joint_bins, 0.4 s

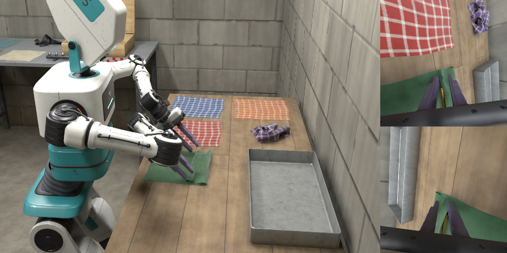R joints 78 4 -102 119 36 -107 28, 410 13 39, 68 -6 -73, -73 7 -68, 26. L joints 72 70 -99 143 22 -69 -7, 431 227 39, 68 -7 -73, 73 -7 68, 26. Torso joints 329. Base. Camera 432 -1441 876, -1 91 -41, 100 1 0

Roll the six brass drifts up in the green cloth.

151 131 143 130 187 145 129 51 155 128 142 130 207 111 102 52 129 128 128 128
